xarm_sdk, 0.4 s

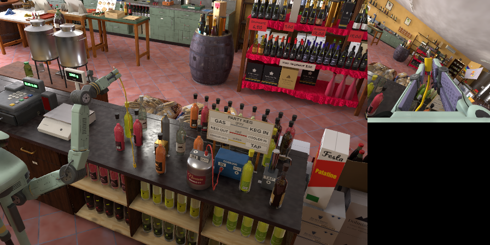R 738 -256 704, 99 3 10, -3 -83 55, 16. Base. Camera -293 -1242 1306, 74 41 -54, 50 -86 3
arm.set_servo_cartesian([738.3, -255.5, 704.1, 80.0, -56.0, 100.2])
arm.set_gripper_position(116)
base.move(0.0, 0.0, 0.0)

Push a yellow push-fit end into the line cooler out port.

arm.set_servo_cartesian([738.1, -256.2, 704.4, 80.0, -56.0, 100.3])
arm.set_gripper_position(1)
base.move(7.7, -58.8, -2.1)
